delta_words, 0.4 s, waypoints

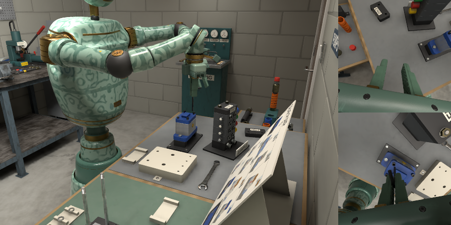R 94 303 1011, 0 100 0, 32 0 -95, 5. L 156 330 1227, 30 82 -49, -85 0 -52, 30. Base. Camera 506, 0 35 93, 100 0 0

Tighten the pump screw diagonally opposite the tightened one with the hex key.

R right 6 down 6 away 3 ccw 18 close 5 L right 0 B500500500
